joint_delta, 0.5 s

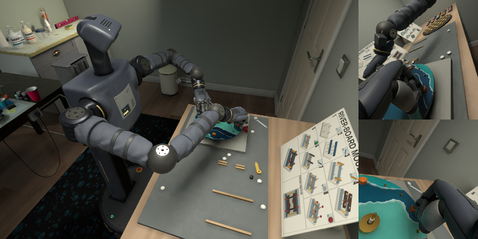R joints 81 8 -88 80 51 -39 42, 605 175 78, 17 29 -94, 67 67 33, 0, tips 21 44 80, 17 48 125, 6 44 75, -10 40 66, -23 39 60. L joints 30 78 -36 130 100 -40 -23, 411 179 78, 10 -31 -95, -48 82 -32, 0, tips 21 -44 81, 18 -46 124, 6 -43 75, -10 -40 67, -22 -39 59. Torso joints 642. Base. Camera 609 -623 742, -28 72 -64, 95 32 -5

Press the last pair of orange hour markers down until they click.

R487495487486507498491500t500500500i501495498m500500500r500500500l500500500 L485500491486506498476500t501500500i499497500m500500500r500500500l500500500 T498 B500500500
